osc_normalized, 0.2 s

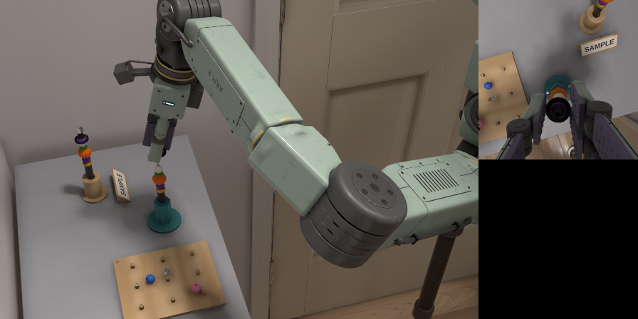R 636 -317 179, 22 -13 -97, -51 -86 0, 22. Base. Camera 930 478 914, -36 -64 -68, -87 49 0

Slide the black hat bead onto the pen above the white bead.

[0.018, -0.009, -0.015, 0.000, 0.000, 0.000, 0.71, 0.000, 0.000, 0.000]
